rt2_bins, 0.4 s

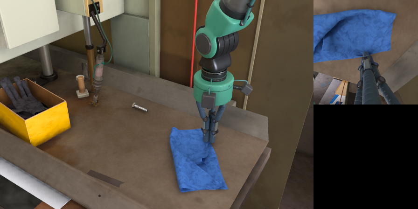R 227 -537 27, -4 0 -100, 50 -87 -1, 4. Camera 527 153 610, -17 -82 -54, -98 21 0

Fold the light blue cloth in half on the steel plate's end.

0 164 122 161 128 123 115 255
